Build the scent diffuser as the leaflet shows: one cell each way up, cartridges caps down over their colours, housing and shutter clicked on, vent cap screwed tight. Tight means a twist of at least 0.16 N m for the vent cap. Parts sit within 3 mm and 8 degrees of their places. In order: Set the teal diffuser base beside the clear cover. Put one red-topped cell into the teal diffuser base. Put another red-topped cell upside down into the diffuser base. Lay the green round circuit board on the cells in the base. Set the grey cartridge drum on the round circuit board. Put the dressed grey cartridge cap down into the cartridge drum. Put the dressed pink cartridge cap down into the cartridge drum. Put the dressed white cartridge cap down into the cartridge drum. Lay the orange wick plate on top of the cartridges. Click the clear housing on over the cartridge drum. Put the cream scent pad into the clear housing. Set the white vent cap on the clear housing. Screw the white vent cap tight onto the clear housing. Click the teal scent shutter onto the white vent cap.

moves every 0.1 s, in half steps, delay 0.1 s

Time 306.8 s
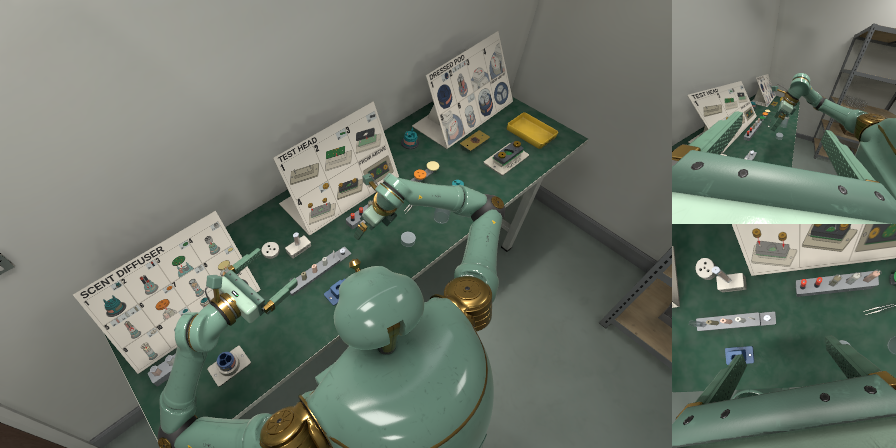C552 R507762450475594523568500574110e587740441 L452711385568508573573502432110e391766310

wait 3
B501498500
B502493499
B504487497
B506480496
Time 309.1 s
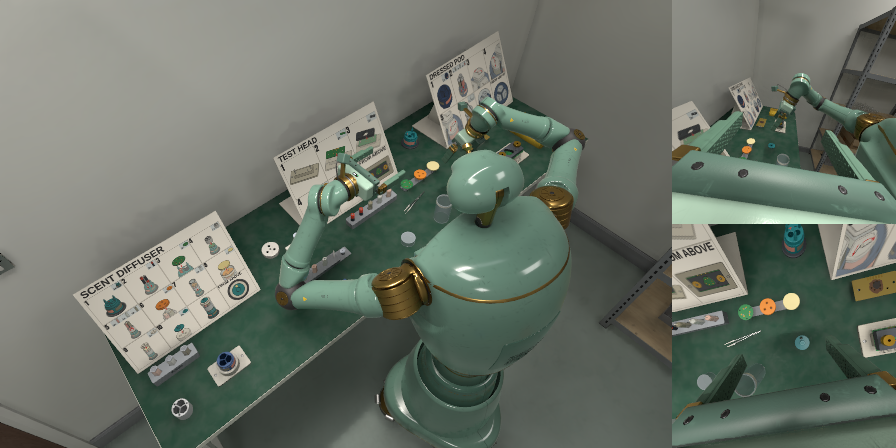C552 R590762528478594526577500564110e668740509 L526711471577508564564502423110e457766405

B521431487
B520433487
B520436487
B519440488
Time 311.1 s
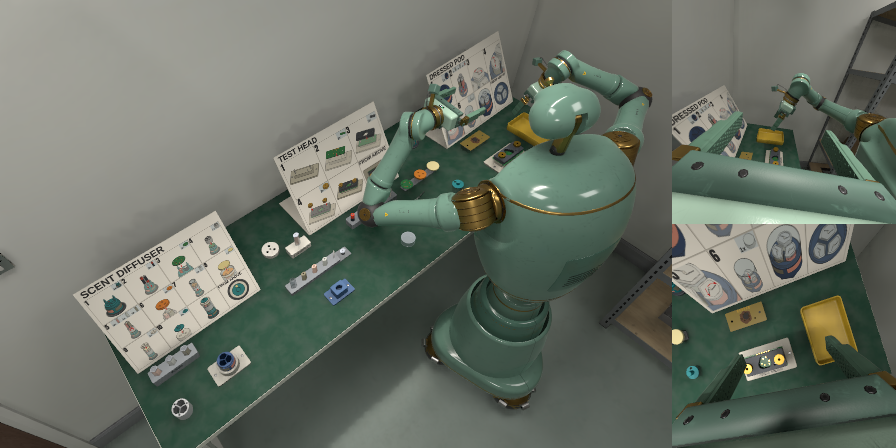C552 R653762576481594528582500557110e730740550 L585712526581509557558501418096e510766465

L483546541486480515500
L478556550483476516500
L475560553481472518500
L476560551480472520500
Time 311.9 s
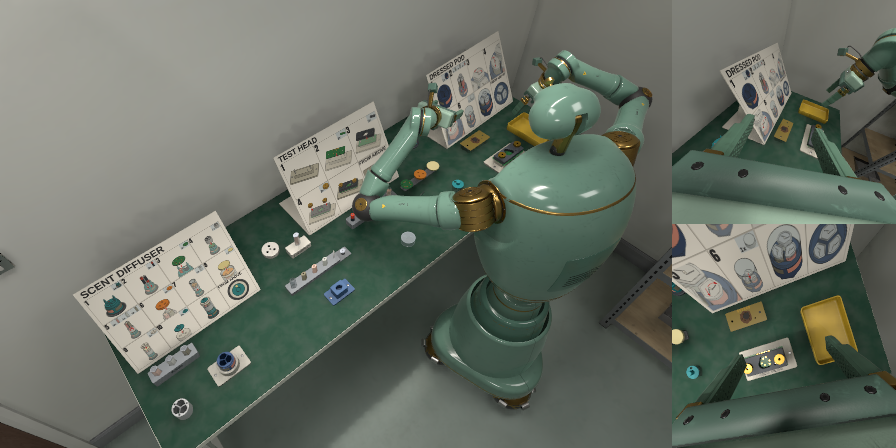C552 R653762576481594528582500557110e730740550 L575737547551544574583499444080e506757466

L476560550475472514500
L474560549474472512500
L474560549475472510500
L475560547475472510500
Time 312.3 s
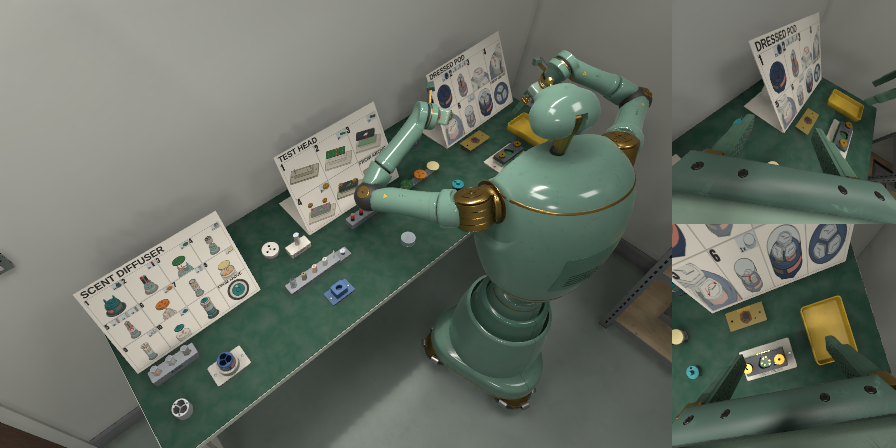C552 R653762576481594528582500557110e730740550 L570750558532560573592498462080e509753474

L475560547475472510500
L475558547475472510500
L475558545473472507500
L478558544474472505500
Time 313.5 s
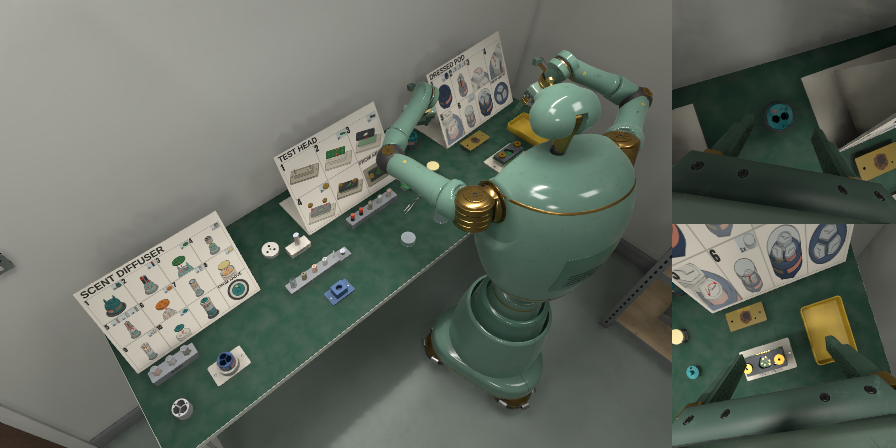C552 R653762576481594528582500557110e730740550 L556785584495592538599500514080e527743498

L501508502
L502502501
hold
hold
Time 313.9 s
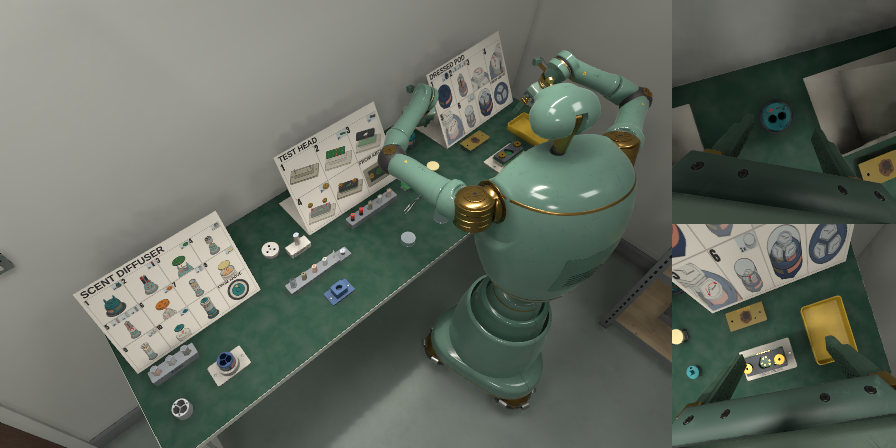C552 R653762576481594528582500557110e730740550 L556786584494592539599500514080e527743499

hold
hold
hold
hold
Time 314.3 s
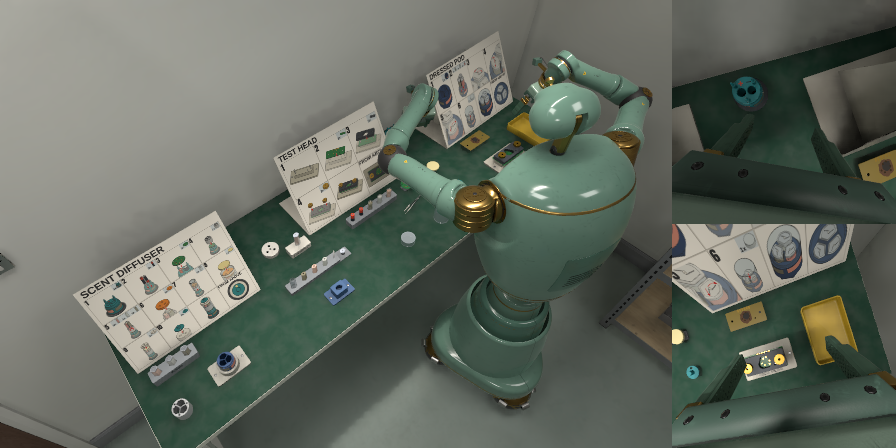C552 R653762576481594528582500557110e730740550 L556786584494592539599500514080e527743499

hold
L501498498
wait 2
L503482497
L504464493
L506440487
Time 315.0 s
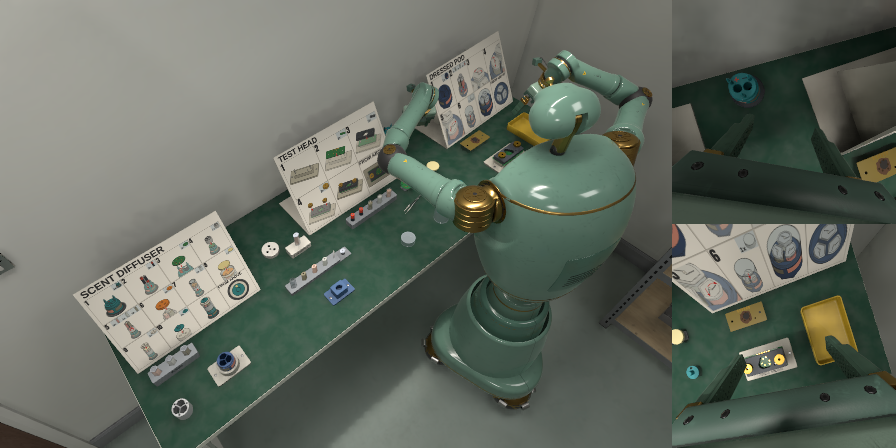C552 R653762576481594528582500557110e730740550 L557783584495592539599500514080e527741499

L507424483
L507416483
L507418483
L506432485
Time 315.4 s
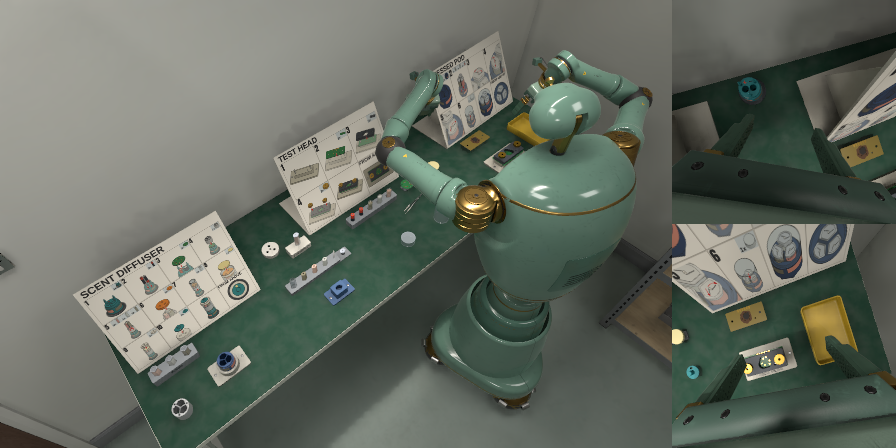C552 R653762576481594528582500557110e730740550 L558766580494592539599500514080e525731498

L505448489
L504466493
L503480497
hold
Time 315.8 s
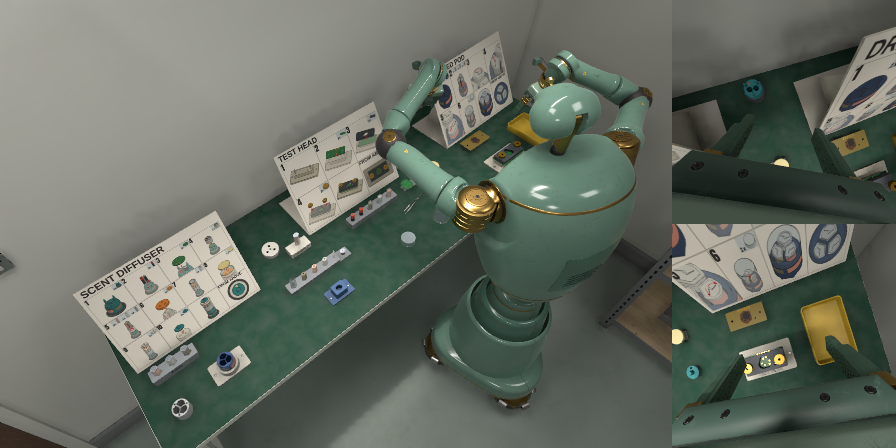C552 R653762576481594528582500557110e730740550 L559758579494592539599500514080e526726498

L501498498
hold
hold
B500499500
B503490500
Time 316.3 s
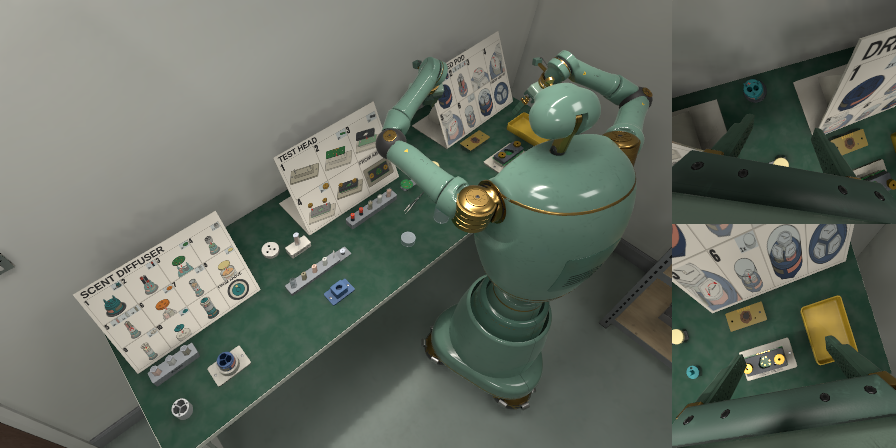C552 R653762576481594528582500557110e730740550 L559758579495592539599500514080e526726498

B507476501
B510464501
B511458501
B510461501
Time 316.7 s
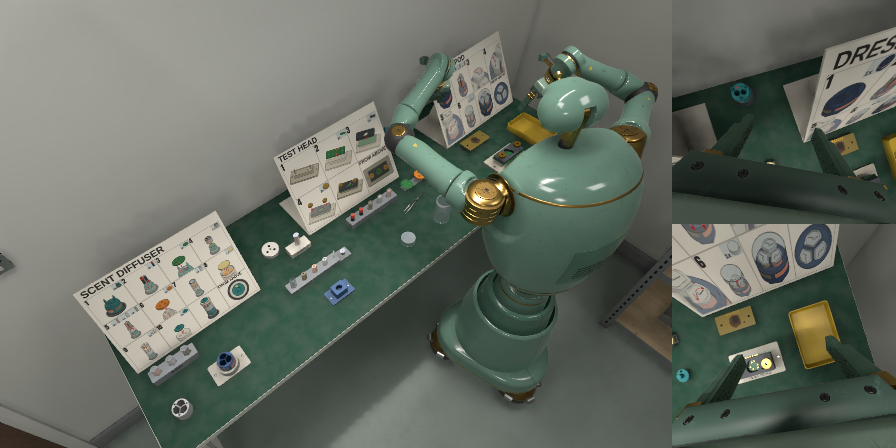C552 R664762585481594528582500557110e741740558 L570758587494592539599500514080e536726506

B507473501
L495498495500500500500
hold
hold
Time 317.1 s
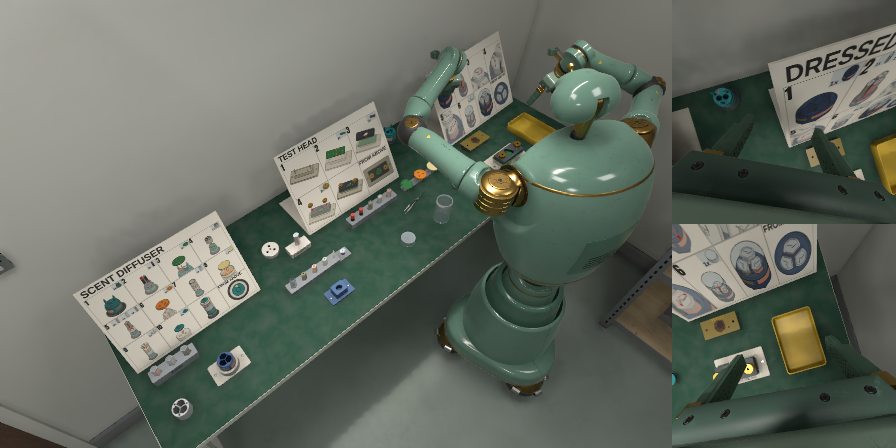C552 R669762589481594528582500557110e746740563 L575758591494592539599500515080e542726510

hold
hold
L500498500
hold
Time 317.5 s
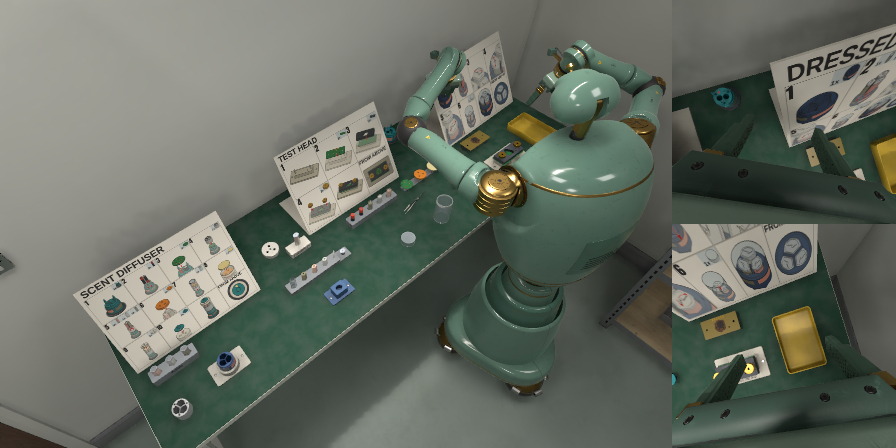C552 R669762589481594528582500557110e746740563 L575758591494592539599500515080e542726511

hold
hold
hold
L488484499
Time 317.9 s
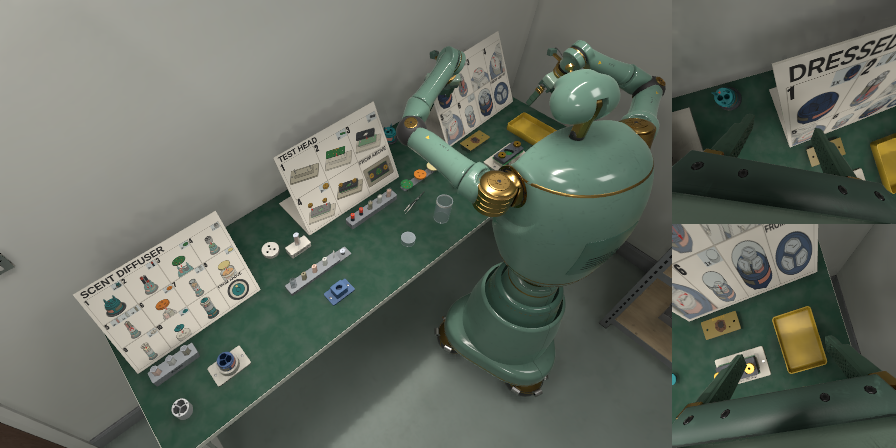C552 R669762589481594528582500557110e746740563 L575758591494592539599500515080e542726511

L473468499500498500500
L446462500502494501500
L421470501502492501500
L400482502502490501500
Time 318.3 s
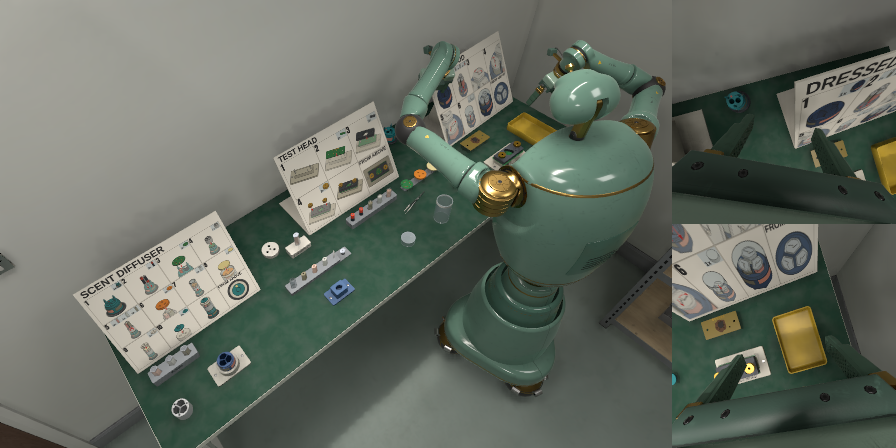C552 R669762589480594528582500557110e746740563 L564751592493592539598500518080e539722508

L391498504504490501500
L396524503504490501500
L406548501502492501500
L431574502502494501500
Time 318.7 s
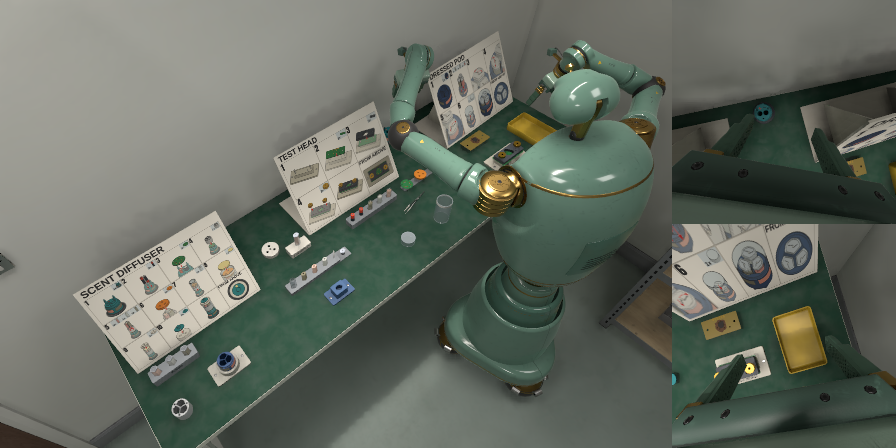C552 R669762589481594528582500557110e746740563 L543756592490591540597500524080e534725503

L456594501502496501500
L477604500
L485600500502498501500
L491586502
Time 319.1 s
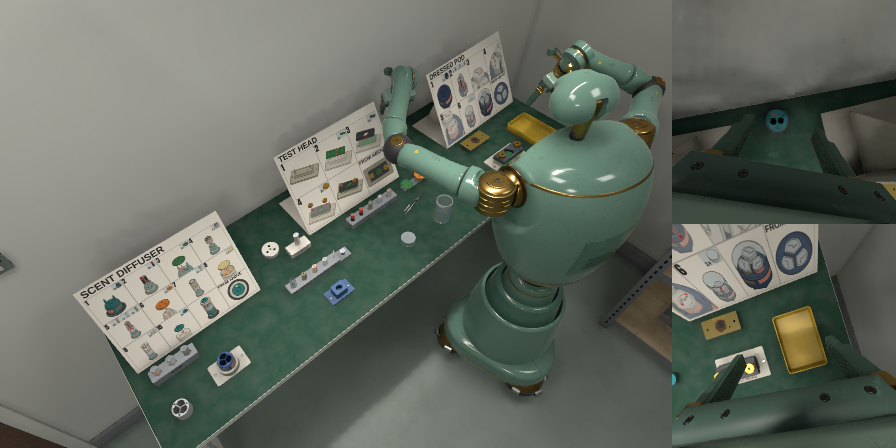C552 R669762589481594528582500557110e746740563 L536777593489591540596500526080e531737500

L493566502
L497542503
L499524502
hold
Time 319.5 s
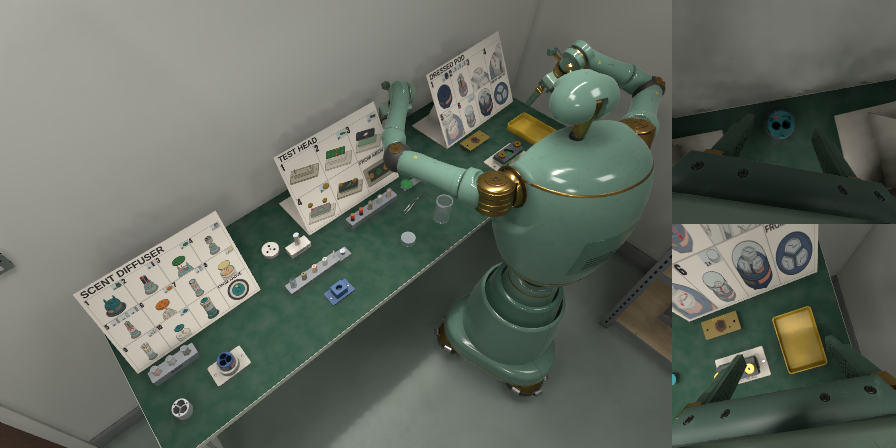C552 R669762589481594528582500557110e746740563 L535787594489591541596500527080e532743500

hold
hold
hold
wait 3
L499512496
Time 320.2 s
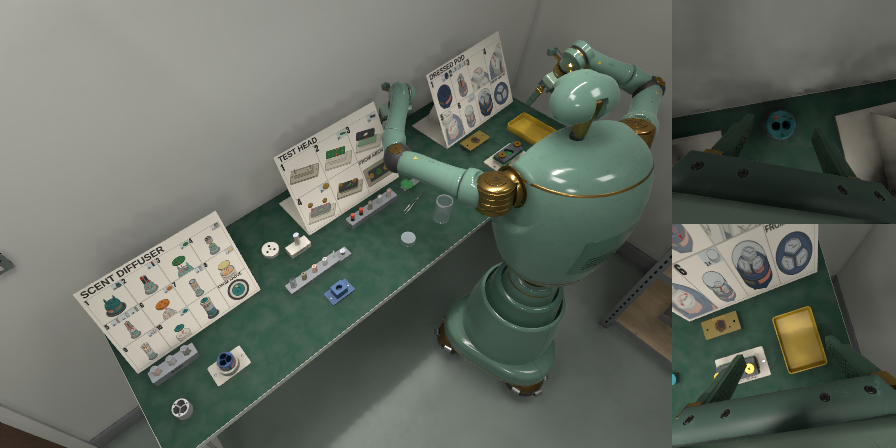C552 R669762589481594528582500557110e746740563 L535788594489591541596500527080e532743500

L500526492499498502500
L499536496
L500540500
L499540504
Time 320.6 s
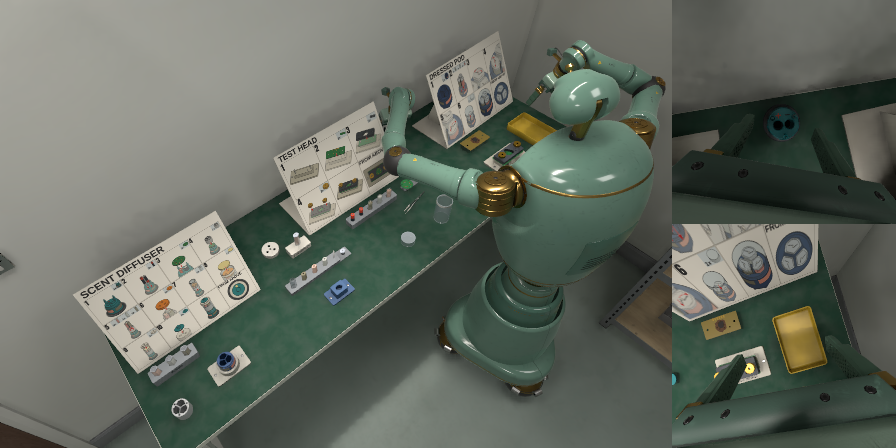C552 R669762589481594528582500557110e746740563 L535795593488591540596501528080e532747499

L498540506
L498538506
L499536504
L499526504
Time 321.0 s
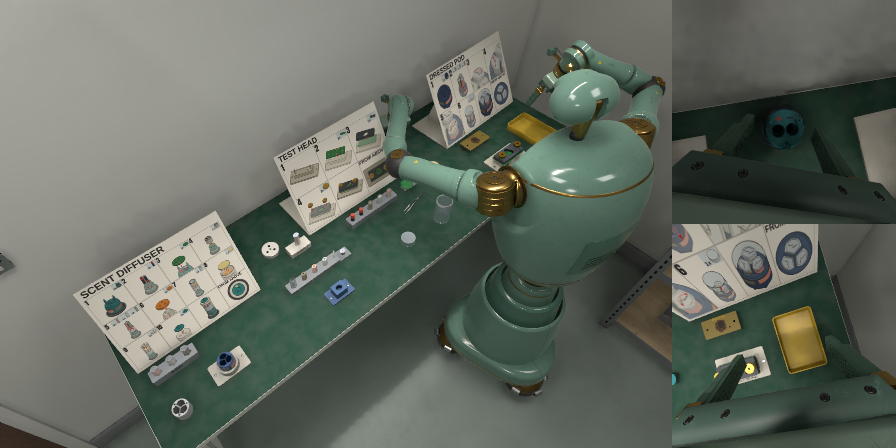C552 R669762589481594528582500557110e746740563 L534803594488591540596500527080e534751500

L499516502
L500508500
hold
hold
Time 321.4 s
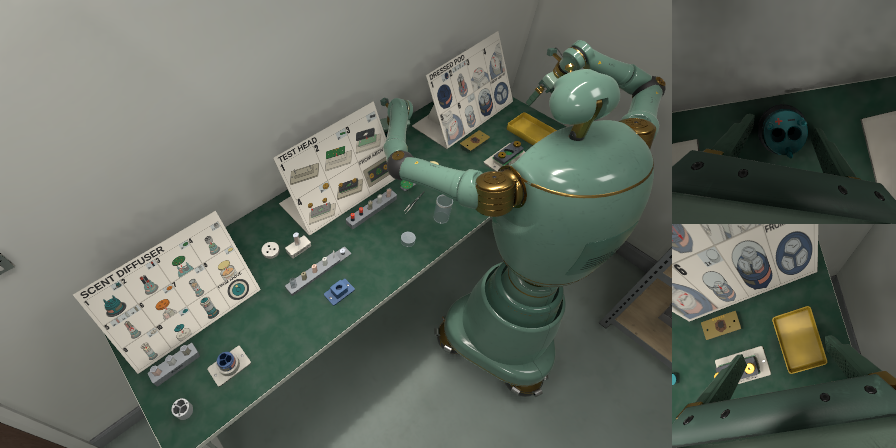C552 R669762589481594528582500557110e746740563 L534806595488591540596500527080e535752501

hold
L500498500500500500463
hold
hold
hold
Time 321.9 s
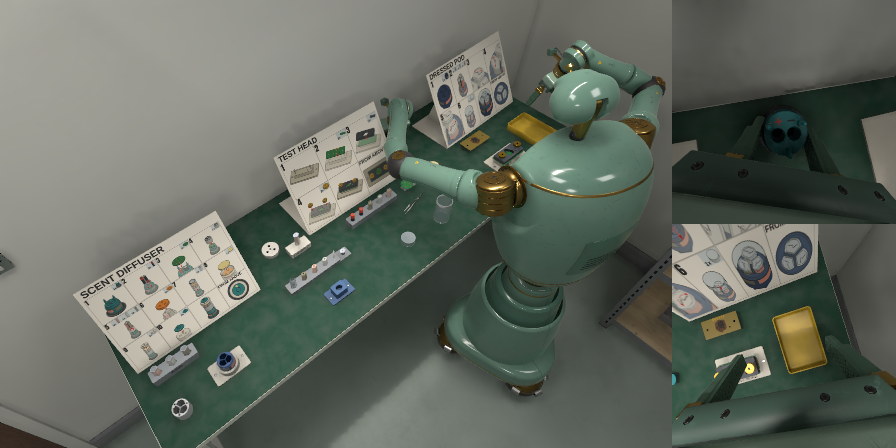C552 R669762589481594528582500557110e746740563 L534805595488591540596500527053e535752501

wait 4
L503484497
L513468491e492494492
L535460476502504501500
L561462459500506500500
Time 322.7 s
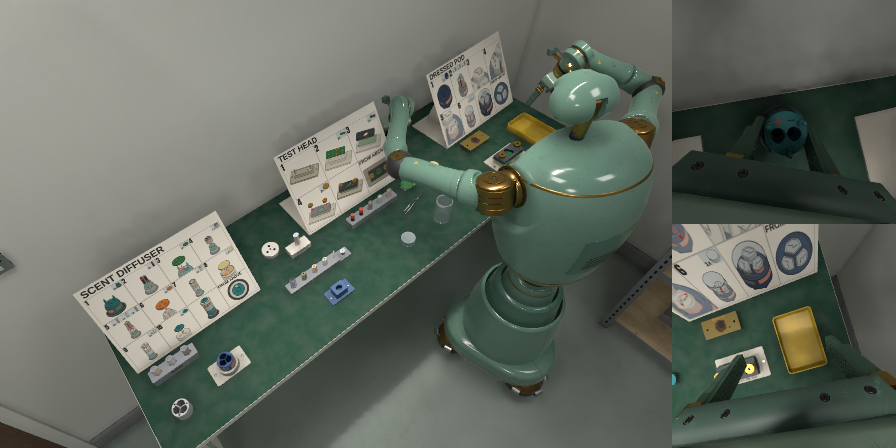C552 R669762589481594528582500557110e746740563 L538801593488590541596500527053e533751499

L576462450500506500500
L583462448499508498500
L585460446499508498500
L585460446498508499500
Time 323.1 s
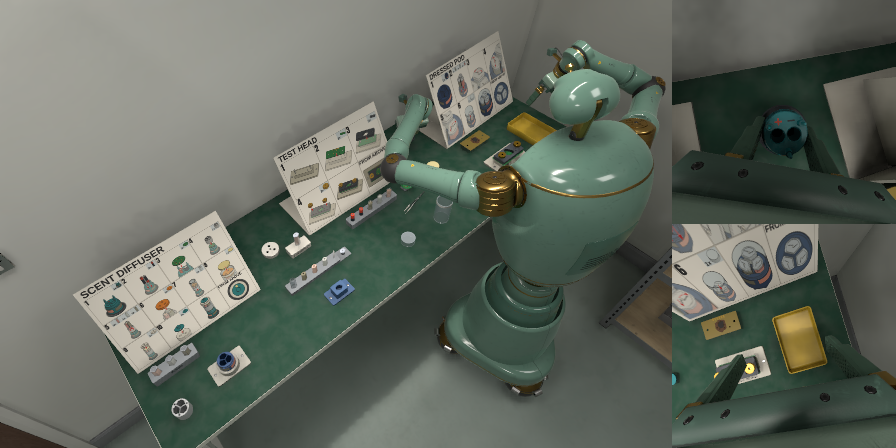C552 R669762589481594528582500557110e746740563 L554793582491590542598500522053e529748494

L586462445498508499500
L583462446500508500500
L580462449500506500500
L575466452498506499500
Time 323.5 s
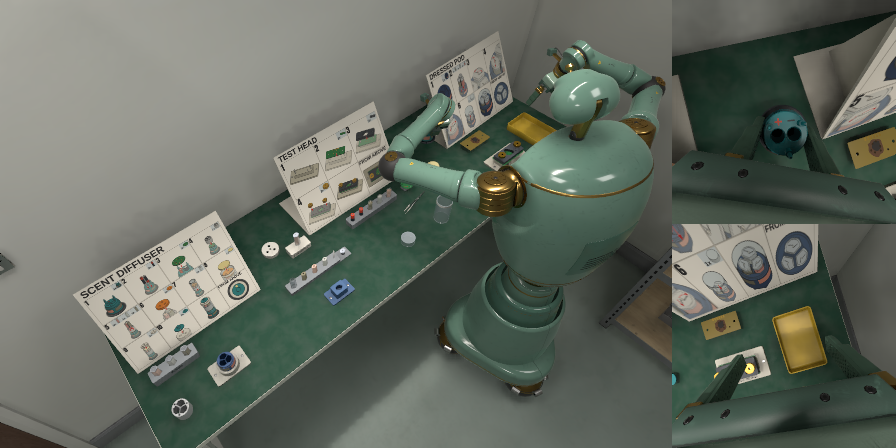C552 R669762589481594528582500557110e746740563 L571785571492590542599501517053e528744494

L563472459498506499500
L548478469
L532484480501504498500
L520490487
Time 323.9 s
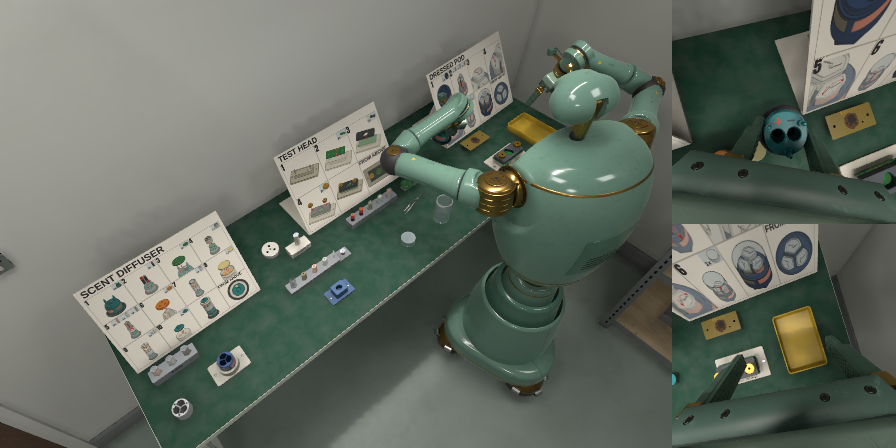C552 R669762589481594528582500557110e746740563 L581780564494590542599500514053e529741496

hold
hold
hold
B499501501
B497506503
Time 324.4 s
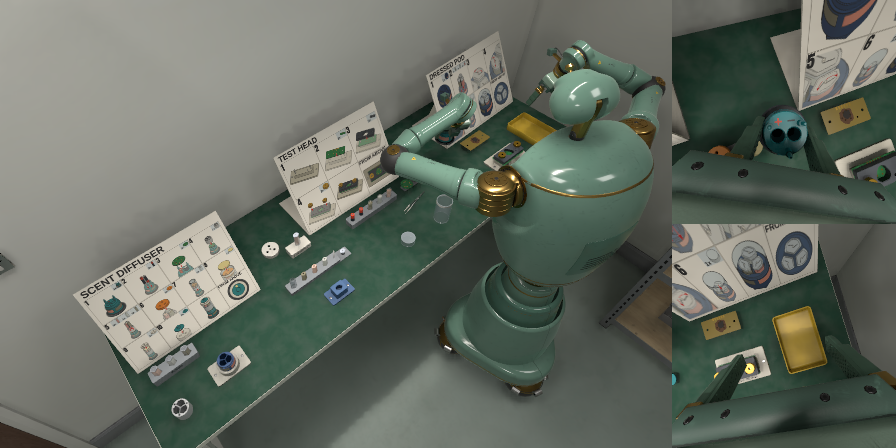C552 R669762589481594528582500557110e746740563 L582780564495591542599500513053e529741496

L501498498 B495513506
L499498496500500500500 B492520509
B489527512
B486532514
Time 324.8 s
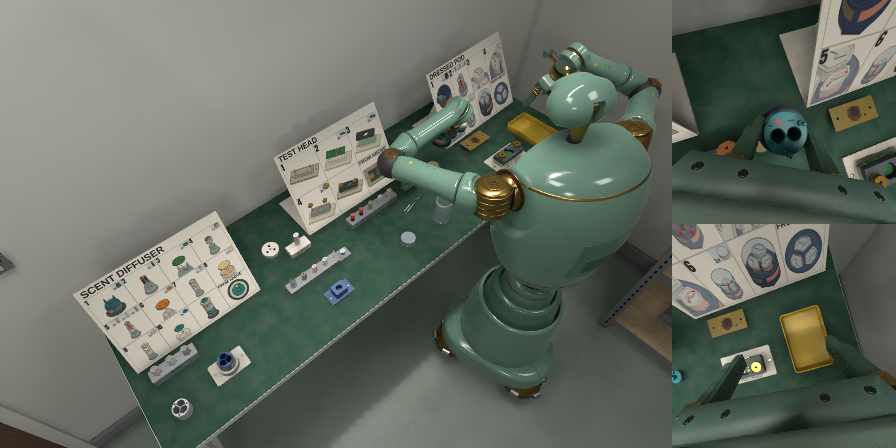C552 R662762584480594528581500559110e737740559 L576780557494591542599500515053e522741487

L499496498 B483538517
B481542519
B479547521
B478549523
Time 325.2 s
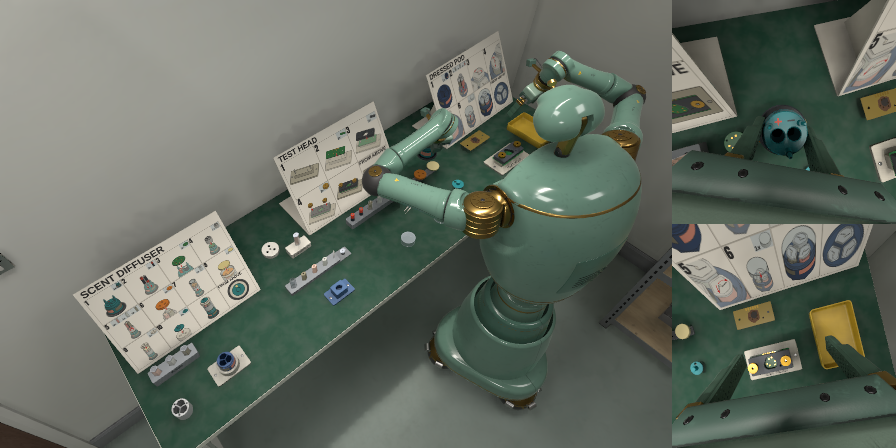C552 R643762571479594527578500563110e719740549 L558780539491591541598500520053e508741466

B477551524
B476553524
B476554524
B477552524
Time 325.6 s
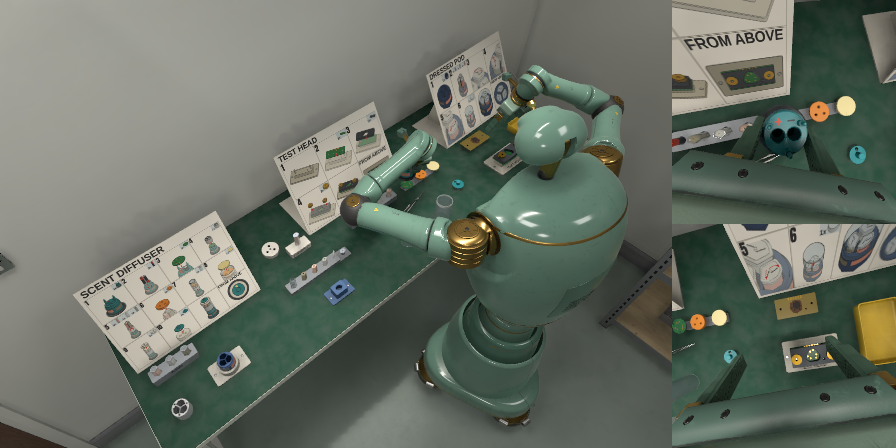C552 R619762552477594525573500568110e696740535 L537780515489591541596500527053e491741437

B478550523
B479548521
B480545520
B482540518
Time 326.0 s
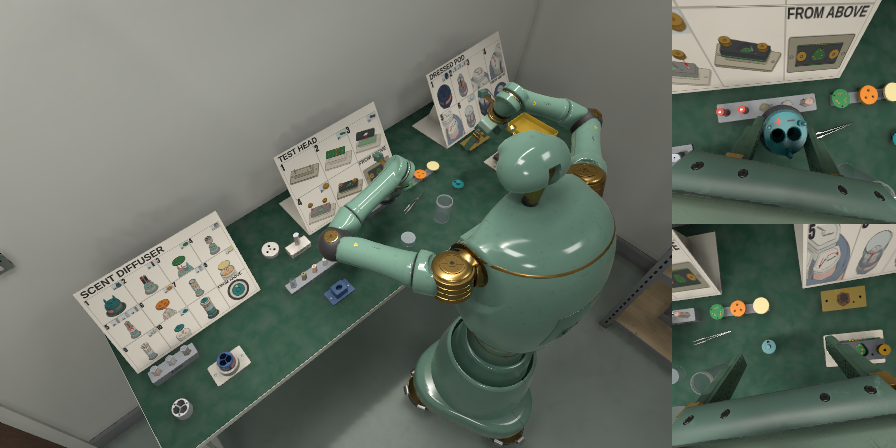C552 R597762532475594523568500573110e675740521 L517780490486591540594500533053e478741410

B485535516
B487529513
B490523510
B493516508
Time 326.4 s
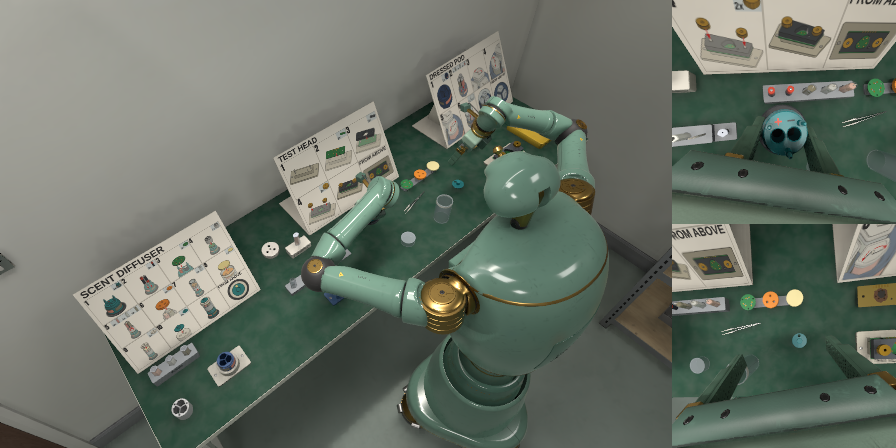C552 R583762518474594522565500576110e663740512 L506780472484591539593500537053e470741393

B496509505
hold
hold
hold
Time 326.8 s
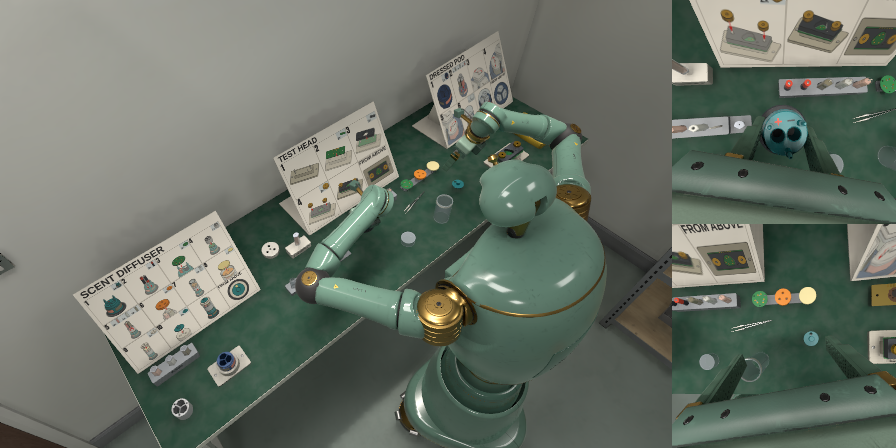C552 R580762515474594522564500577110e661740510 L503780468484591539592500539053e469741389

hold
hold
hold
L511510497
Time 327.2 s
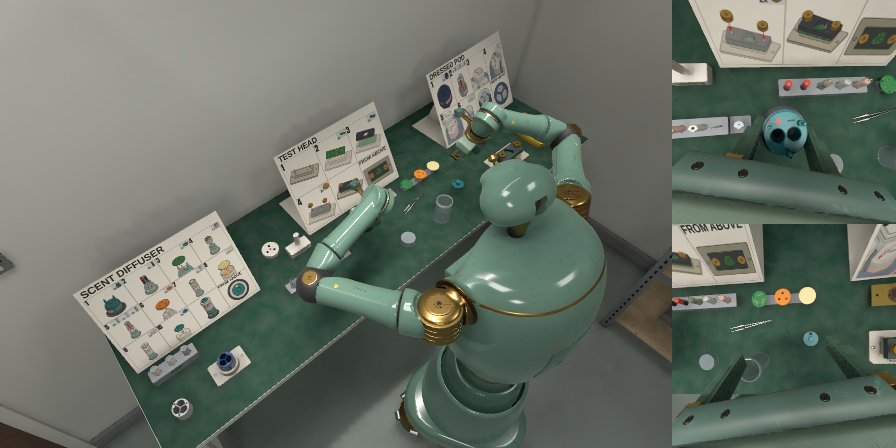C552 R580762515474594522564500577110e661740510 L503780468484591539592500539053e469741389

L520524493500502500500
L535542488500504500500e502512504
L545556487500504500500e506512510
L550562485500504500500e506510513
